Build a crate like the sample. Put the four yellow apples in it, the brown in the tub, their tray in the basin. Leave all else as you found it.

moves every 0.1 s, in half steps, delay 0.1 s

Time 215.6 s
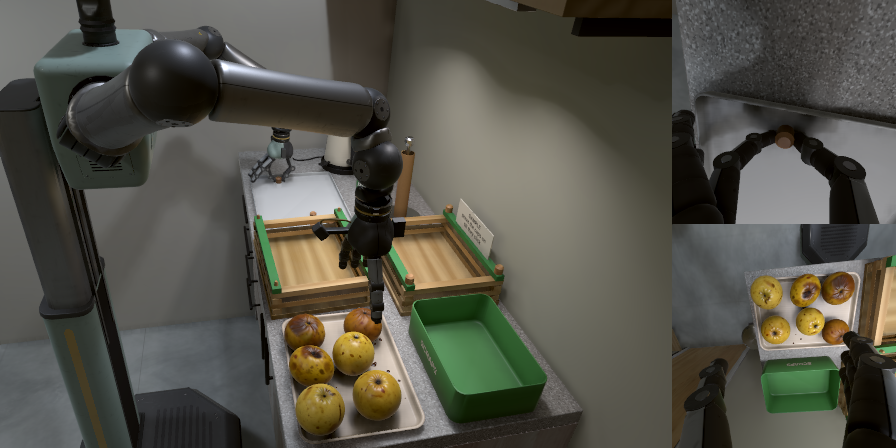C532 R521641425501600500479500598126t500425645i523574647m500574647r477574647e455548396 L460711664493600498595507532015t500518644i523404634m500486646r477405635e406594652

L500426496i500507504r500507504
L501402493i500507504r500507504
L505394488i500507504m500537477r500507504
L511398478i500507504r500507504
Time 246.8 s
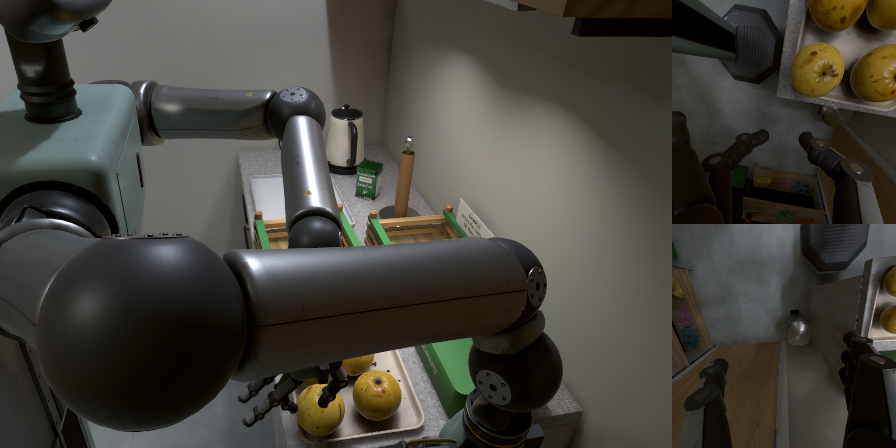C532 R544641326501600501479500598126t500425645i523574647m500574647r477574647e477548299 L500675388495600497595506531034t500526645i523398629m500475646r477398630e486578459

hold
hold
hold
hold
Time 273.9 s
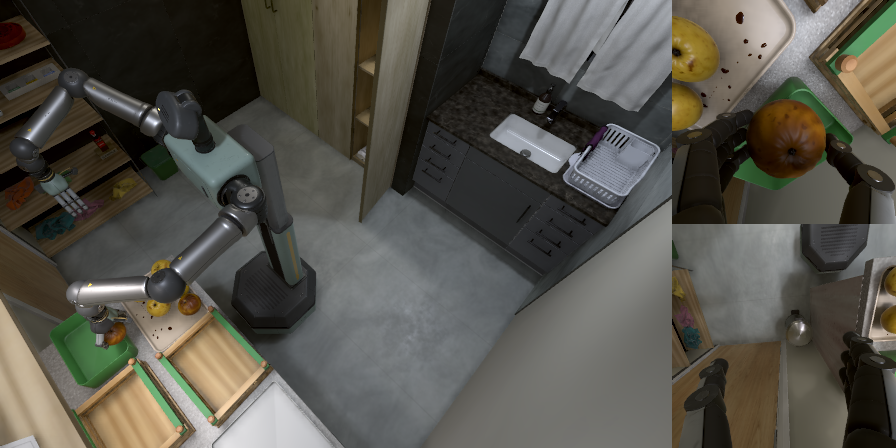C558 R238802462500600499571500430126t500425645i523574647m500574647r477574647e279709523 L302835337481598489496488401083t500553645i523457647m500452646r477457647e388744348

L441500473495466513500
L440506477495466513500
L448520480495466513500
L456540483496466514500
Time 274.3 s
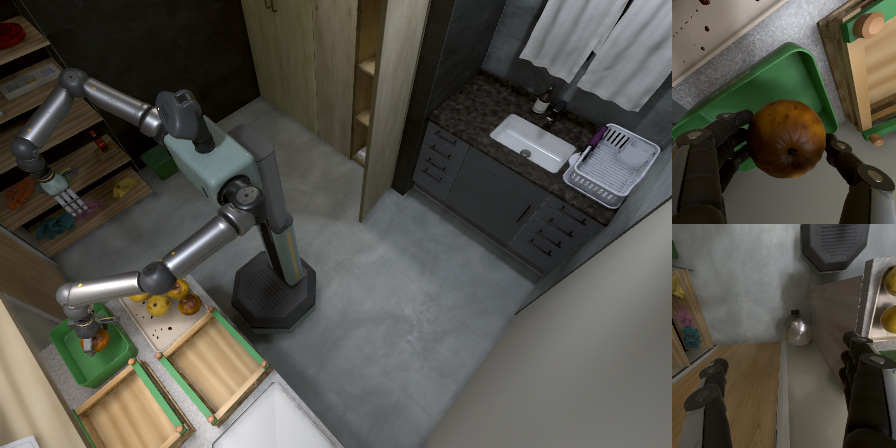C558 R238802462500600499571500430126t500425645i523574647m500574647r477574647e279709523 L288836331475595480524486404083t500553645i523457647m500452646r477457647e379749355

L473568487497476510500
L489592493
L498598496
L504594500e461574578
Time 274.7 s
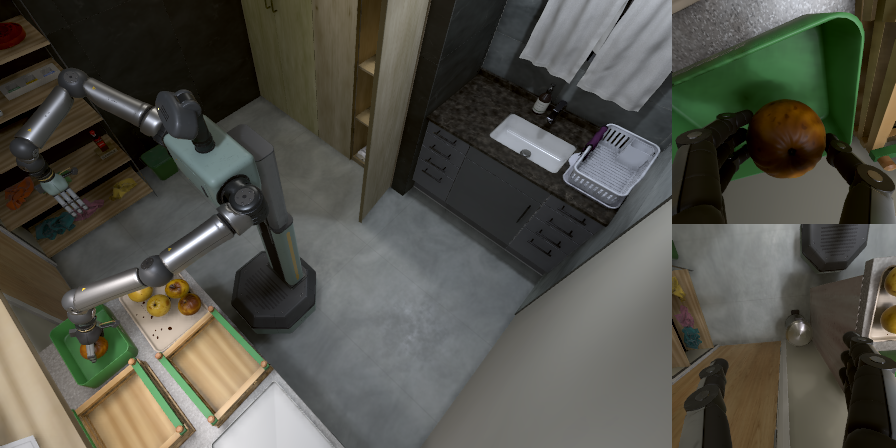C558 R238802462500600499571500430126t500425645i523574647m500574647r477574647e279709523 L282853328474593475538486409083t500553645i523457647m500452646r477457647e370760366

L508568503e468560575
L506538503e477544562
L506510503
hold
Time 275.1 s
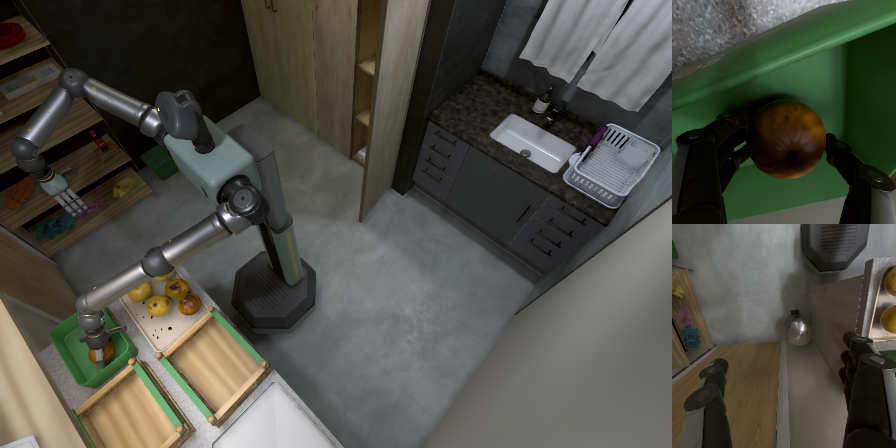C558 R238802462500600499571500430126t500425645i523574647m500574647r477574647e279709523 L281865327473593474538485409083t500553645i523458647m500452646r477457647e364772380

hold
hold
L510498503t500488500i500507499m500505500r500506499
L510496505t500495500i500503500m500502500r500503500e505492487
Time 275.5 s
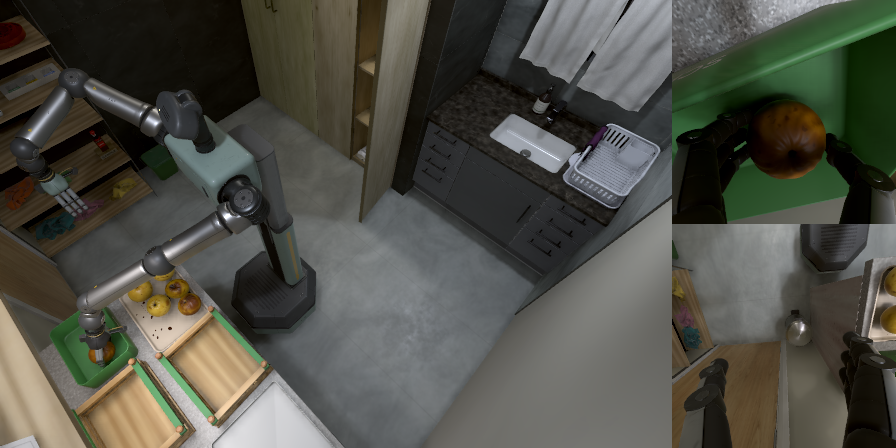C558 R239802462500600499571500430126t500425645i523574647m500574647r477574647e279709523 L281865327473593474538486409083t500553645i523458647m500452646r477457647e364773381

Lt500501500i500499500m500499500r500499500
hold
Li500499500m500499500r500499500
L510492503t500501500i500499500m500499500r500499500
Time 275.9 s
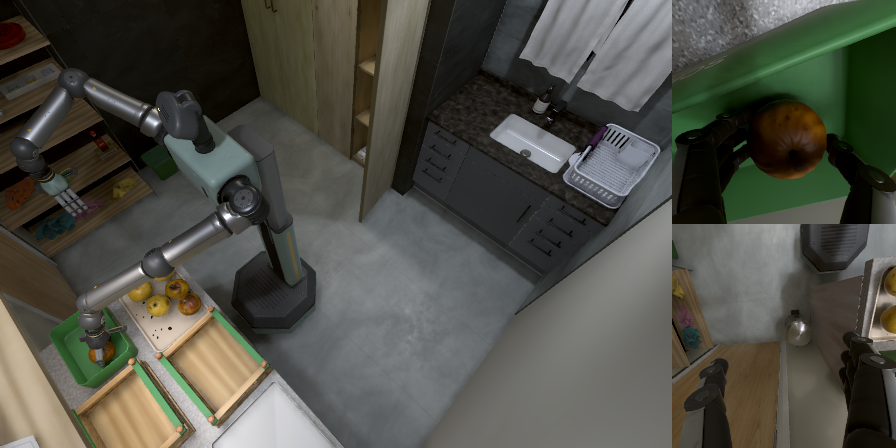C558 R238802462500600499571500430126t500425645i523574647m500574647r477574647e279709523 L281865328473593474538486408087t500555645i523457647m500451646r477456647e364771378

L510472503t500502500i500497500m500497500r500497500
L510448503t500505500i500492500m500494500r500492500
L511418507t500507500i500486500m500491500r500488500
L512402517502500498500t500508500i500485500m500489500r500487500
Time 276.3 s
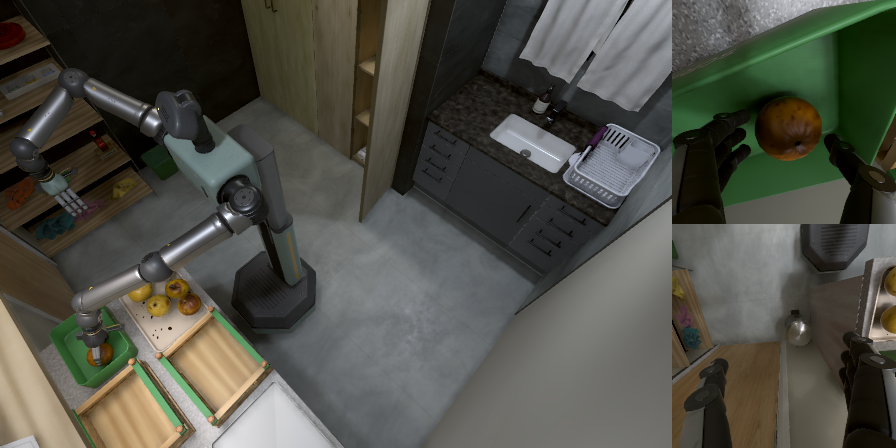C558 R238802462500600499571500430126t500425645i523574647m500574647r477574647e279709523 L282858328473593474538485409093t500557645i523452647m500447646r477451647e367766372

L517412546507500493500t500510500i500486500m500489500r500487500
L526440577513502487500t500509500i500488499m500489500r500488499
L530472598516502484500t500507501i500491500m500491500r500490500
L531498602518500484500t500506500m500495500
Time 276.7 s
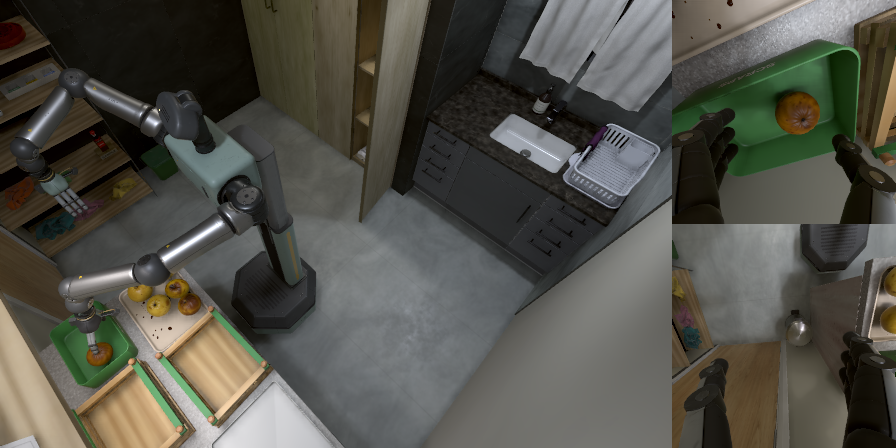C558 R239802462500600499571500430126t500425645i523574647m500574647r477574647e279709523 L285842340479596480536489407116t500567645i523435647m500434647r477436647e371752363

L531512604518502484500t500503500i500497500m500499500e482502520
L535512604518502484500t500501500e480502522
L535510604516502484500e481506524
L533512604516500486500e477498526
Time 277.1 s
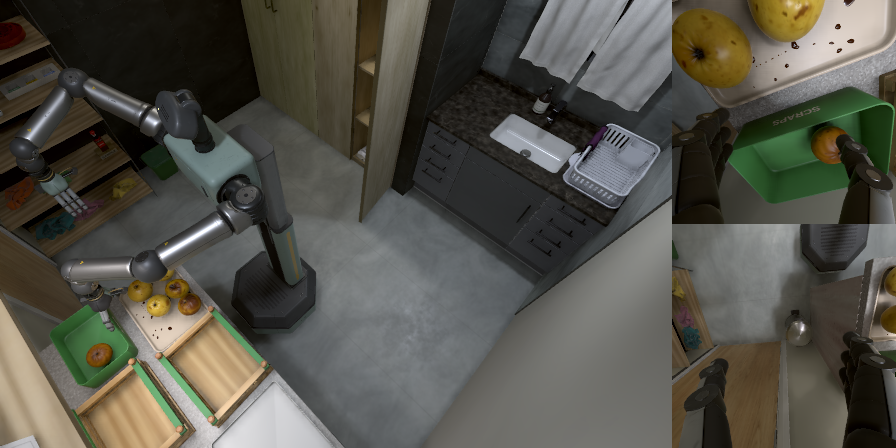C558 R238802462500600499571500430126t500425645i523574647m500574647r477574647e279709523 L291844363490599493535496406122t500571645i523431647m500431647r477431647e369751365

L533514600511500487500e481502524
L528506594509502491500e484498520
L526512575507500495500e486496515
L520510558504500496500
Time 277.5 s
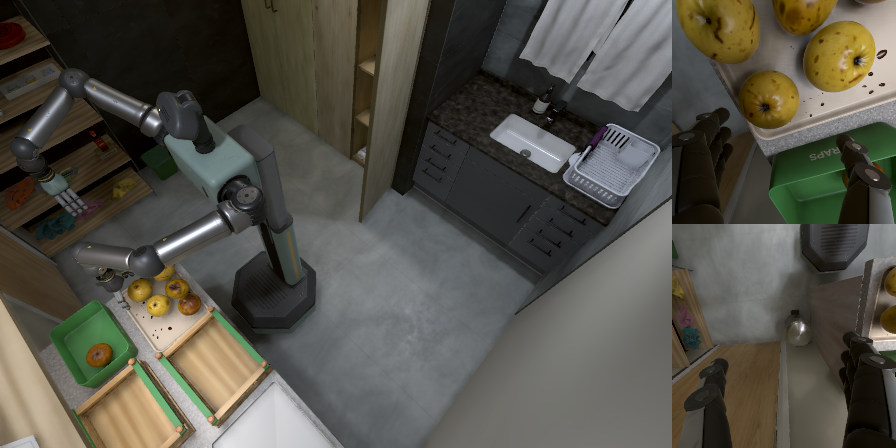C558 R238802462500600499571500430126t500425645i523574647m500574647r477574647e279709523 L297847384498600500534501406122t500571645i523431647m500431647r477431647e367750369

L516508536
L510504519
hold
L504500502
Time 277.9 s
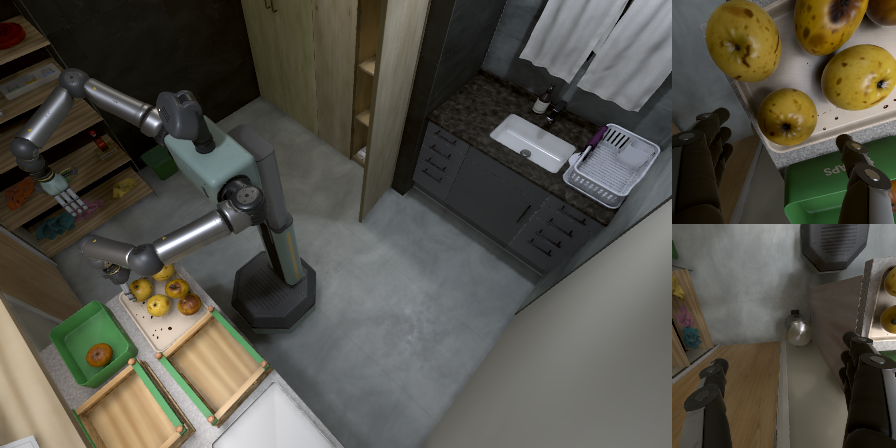C558 R238802462500600499571500430126t500425645i523574647m500574647r477574647e279709523 L299849391499600501534502406122t500571645i523431647m500431647r477431647e366750370

hold
L504498500
hold
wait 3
L502516496t500496500i500503500m500504500r500503500
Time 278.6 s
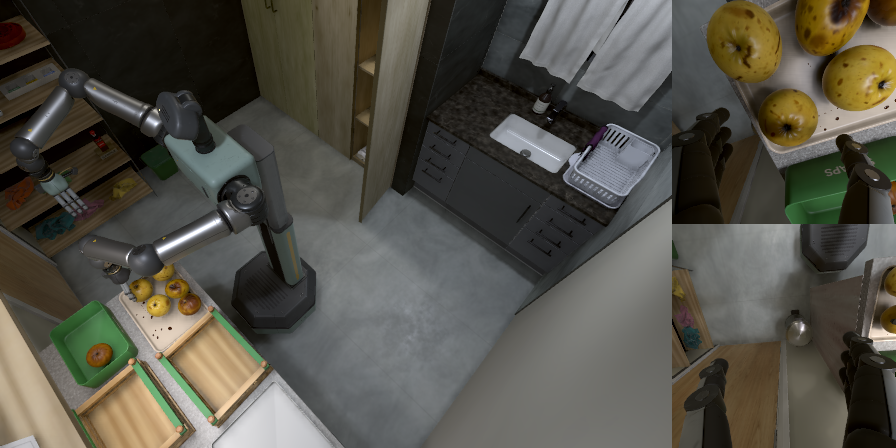C558 R238802462500600499571500430126t500425645i523574647m500574647r477574647e279709523 L299849391499600502534502406122t500571645i523431647m500431647r477431647e366750370

L503536492t500495500i500505500m500505500r500504500
L505550492500498502500m500505500
L503556494t500497500i500504500m500505500r500504500
L504550496t500498500i500504500m500505500r500504500
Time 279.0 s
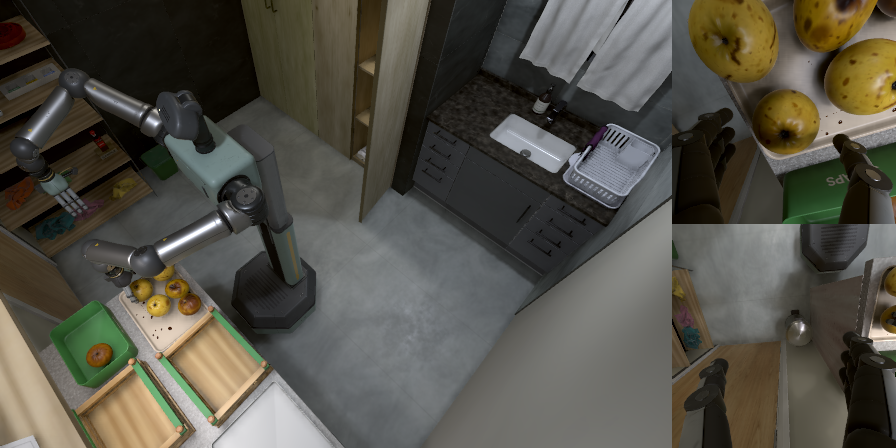C558 R238802462500600499571500430126t500425645i523574647m500574647r477574647e279709523 L299856390499600502534502406113t500566645i523436647m500436647r477435647e366755371

L504536500t500498500i500504500m500505500
L504522500t500497500i500504500m500505500r500503500
L504512500t500497500i500504500m500505500r500504500
Lt500497500i500504500m500505500
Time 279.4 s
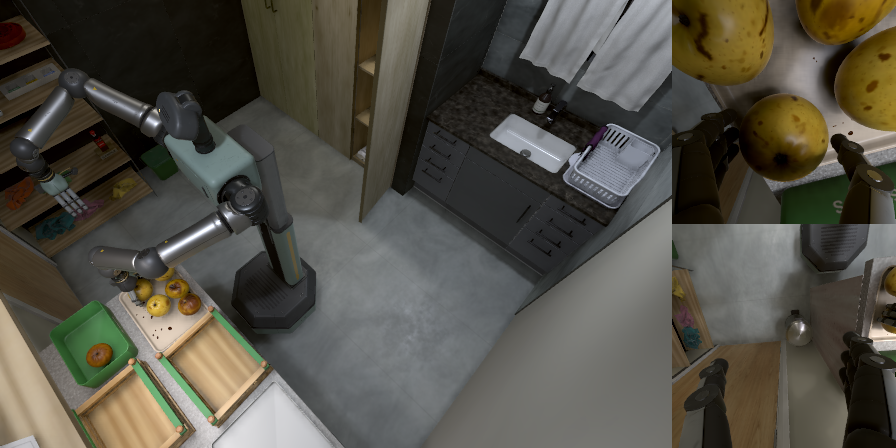C558 R238802462500600499571500430126t500425645i523574647m500574647r477574647e279709523 L299865389499600502535502406105t500564645i523440647m500441647r477439647e365760373

Lt500497500i500504500m500505500r500504500
Lt500496500i500504500m500501500r500504500
Li500505500m500499500
Lt500496500i500505500m500499500r500504500
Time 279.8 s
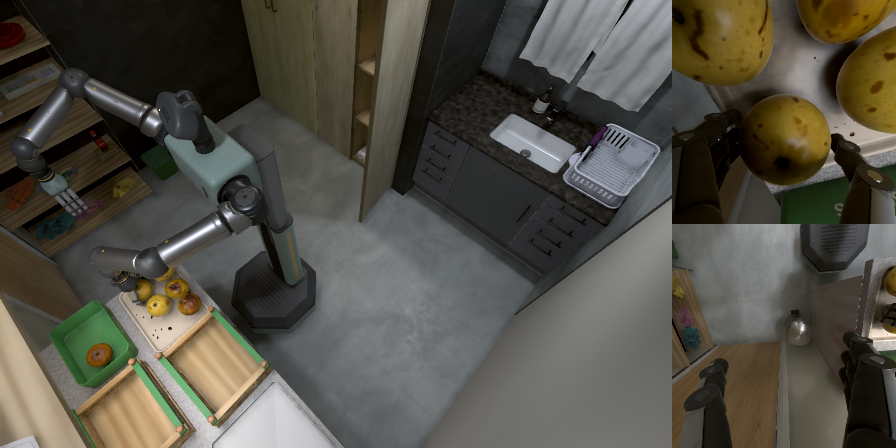C558 R238802462500600499571500430126t500425645i523574647m500574647r477574647e279709523 L299866389499600501535502406098t500561645i523444647m500445646r477443647e365761373

L504498500t500496500i500505500r500504500
Li500505500
Lt500501500i500499500r500504500
Li500499500r500504500
Lr500504500
Lr500504500
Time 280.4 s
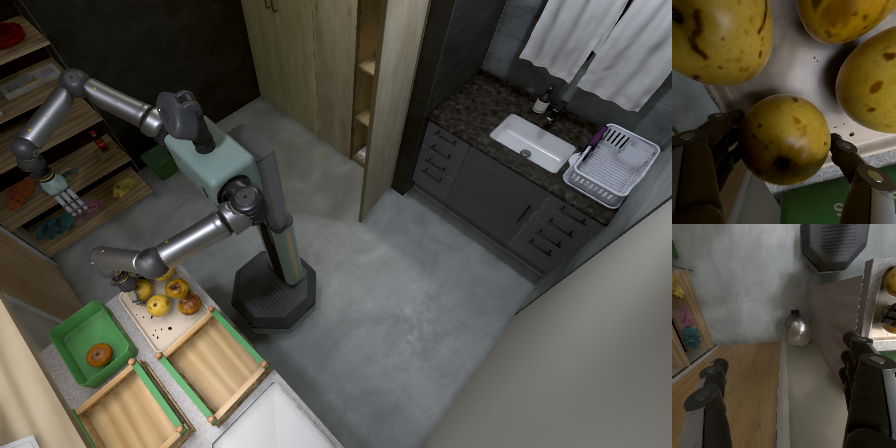C558 R238802462500600499571500430126t500425645i523574647m500574647r477574647e279709523 L299866389499600501535502406098t500559645i523448647m500444646r477450647e365761373

Lr500504500
Lt500495500i500501500m500502500r500501500
Lt500490500i500504500m500504501r500502500
Lt500486500i500506500m500507501r500504500
L504494500t500487500r500506500
L504472500t500487500i500507500m500508500r500508500
L504446498t500488500
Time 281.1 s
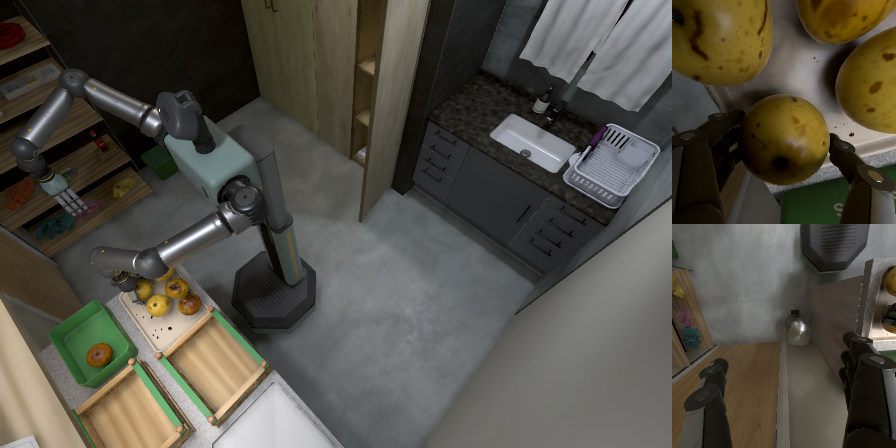C558 R238802462500600499571500430126t500425645i523574647m500574647r477574647e279709523 L299865389499600502535502406093t500555645i523449647m500445647r477451647e365761373

L506418497
Re497498492 L508396497e506436485
L511388495e507416487
L517392490e511418489
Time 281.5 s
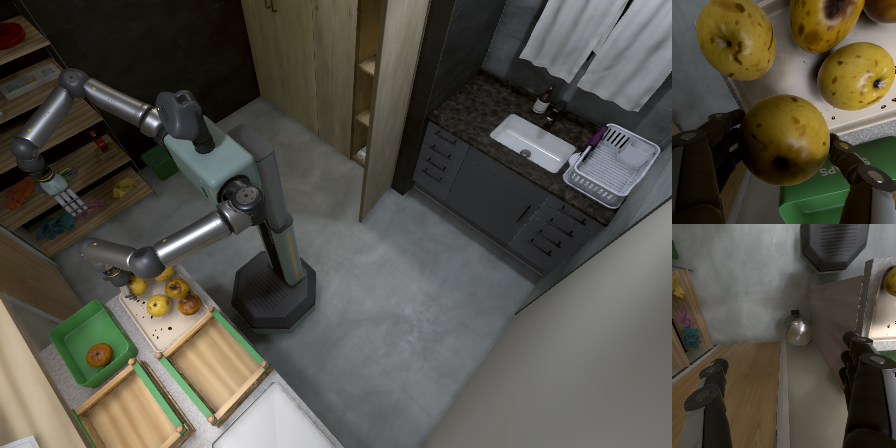C558 R238802462500600499571500430126t500425645i523574647m500574647r477574647e279709523 L300850389498600501535502406093t500555645i523449646m500445646r477451647e367751368

L535414472e529436471
L554434452e545436461
L571460435e558450450
L580482426e567474443
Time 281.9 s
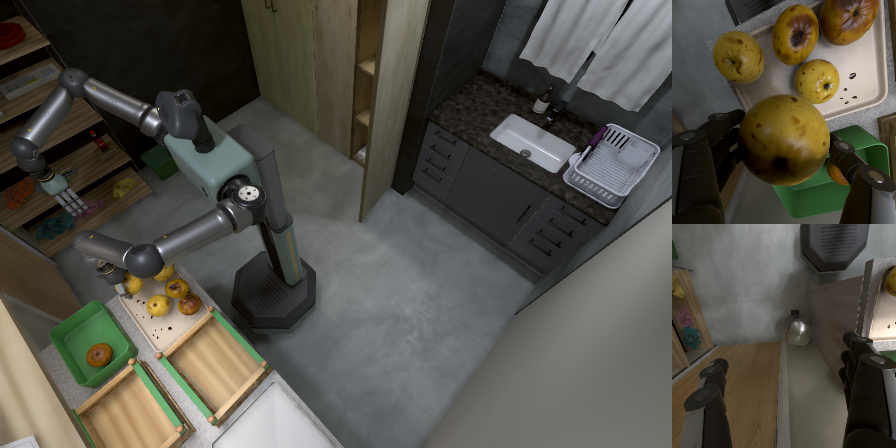C558 R238803462500600499571500430126t500425645i523574647m500574647r477574647e279709523 L308830381498600501535502406093t500555645i523449646m500445646r477451647e374734361

L582496427e566494445
L580498426e570494449
L578498430e569494457
L578496428e573496460
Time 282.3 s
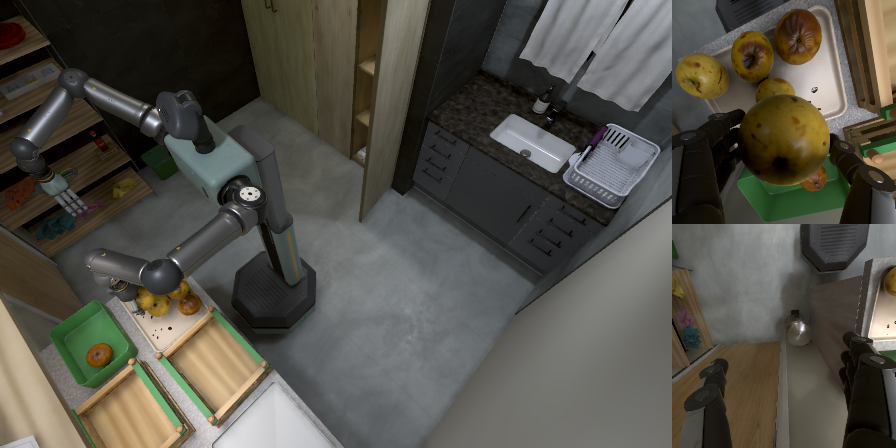C558 R239802462500600499571500430126t500425645i523574647m500574647r477574647e279709523 L325830365498600502535502406093t500555645i523449646m500445646r477451647e391730348

L580496428e574496464
L580496426e574496470
L583496425500500498500e575496474
L580496426e571498480
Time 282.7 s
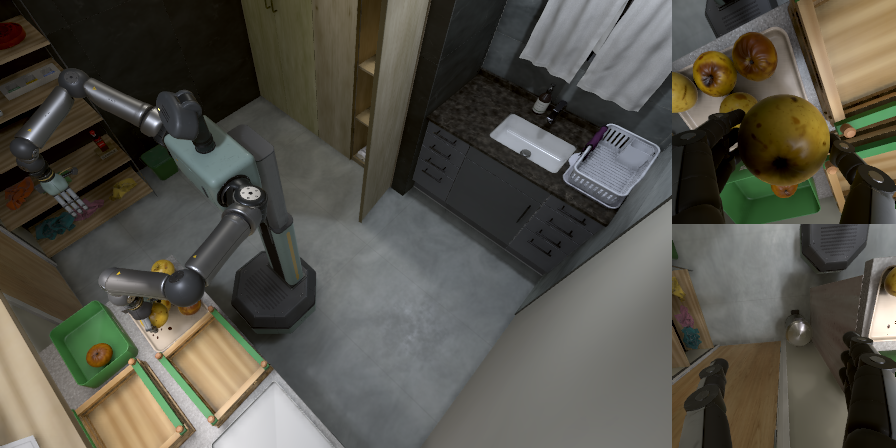C558 R238802462500600499571500430126t500425645i523574647m500574647r477574647e279709523 L340830351498600502535502406093t500555645i523449646m500445646r477451647e409729339

L578496428
L578496428
L578496428
L576496428
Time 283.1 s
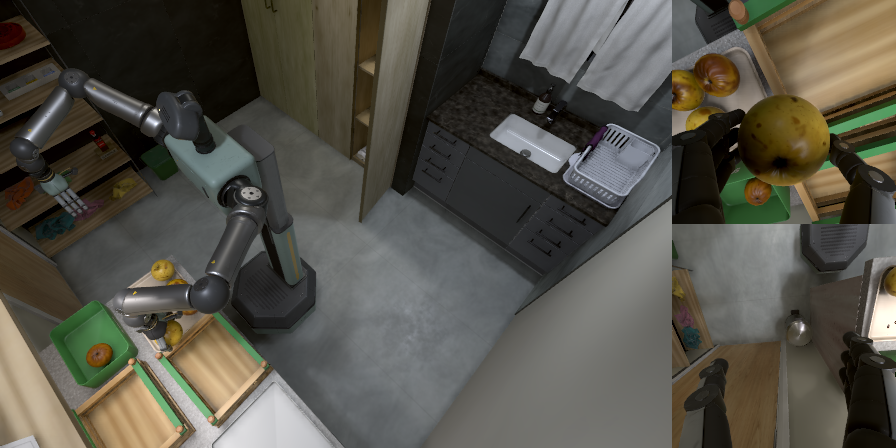C558 R238802462500600499571500430126t500425645i523574647m500574647r477574647e279709523 L359830333499600502535502406093t500555645i523449646m500445646r477451647e426729335

L576496428
L578498428498500500500
L578498428
L578496426
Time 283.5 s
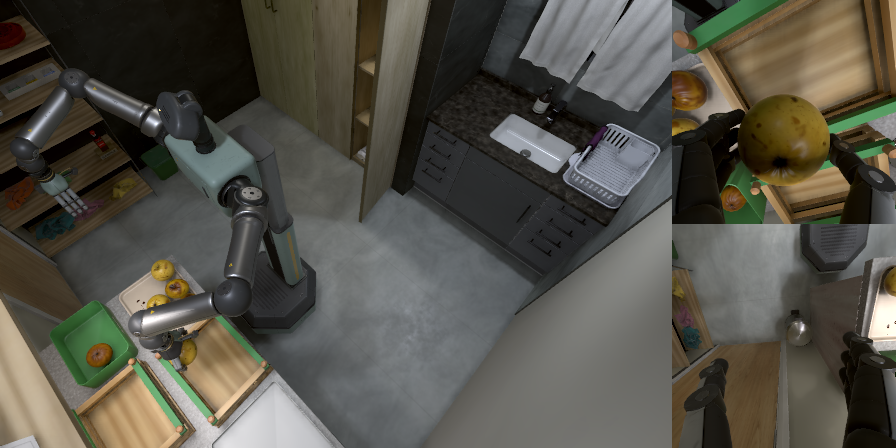C558 R239802462500600499571500430126t500425645i523574647m500574647r477574647e279709523 L373830319499600502535502406093t500555645i523449646m500445646r477451647e441731334

L576498430
L576506432e532504503
L565534441e518516500
L549562455e503540494
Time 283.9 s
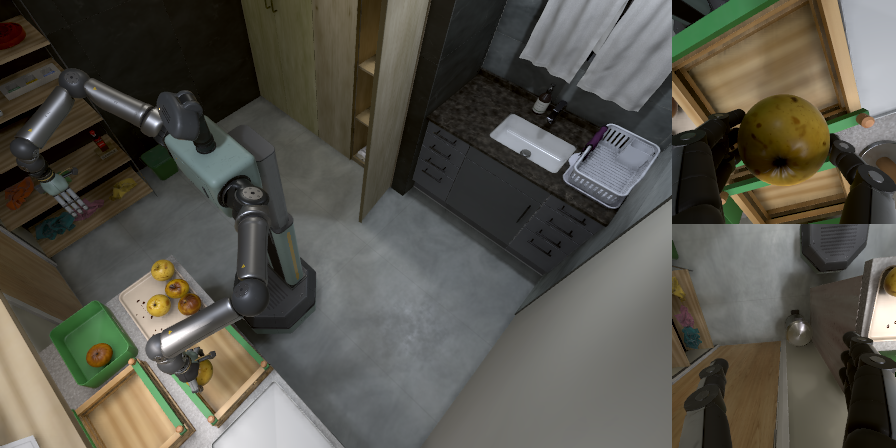C558 R239802462500600499571500430126t500425645i523574647m500574647r477574647e279709523 L392832301499600502535502406093t500555645i523449646m500445646r477451647e452732335

L529586477e493558491
L509596493
L504594502
L500578504
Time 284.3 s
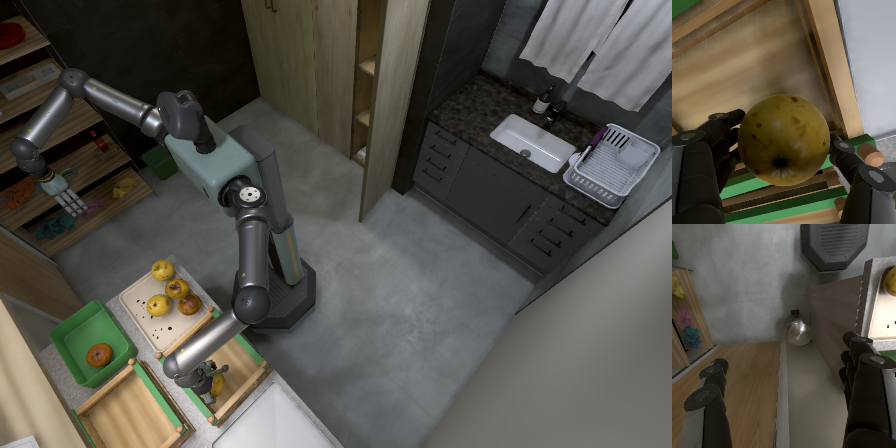C558 R239802462500600499571500430126t500425645i523574647m500574647r477574647e279709522 L397852295500600502535502406093t500555645i523449646m500445646r477451647e451743333

L502552504
L502530504
L500510502
hold
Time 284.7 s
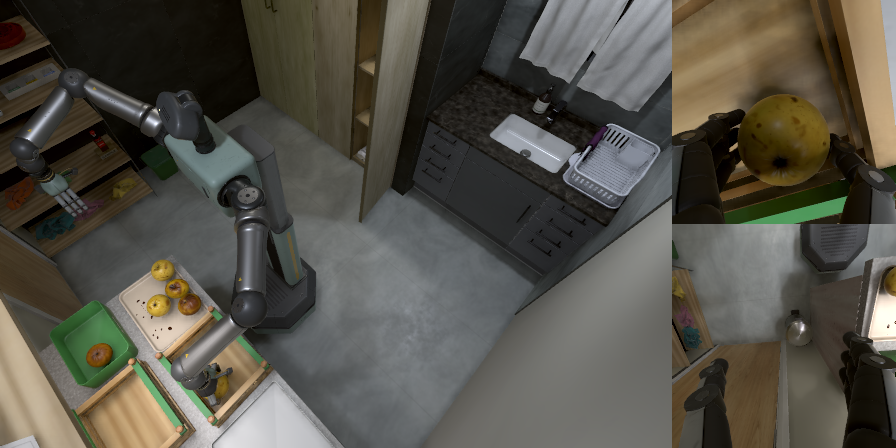C558 R239802462500600499571500430126t500425645i523574647m500574647r477574647e279709523 L397862296500600501535501406093t500555645i523449646m500445646r477451647e448749333

hold
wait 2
Lt500491501i500505501m500505501r500505500
Lt500497500i500502500m500502500r500502500
Lt500501500i500499500m500499500r500499500
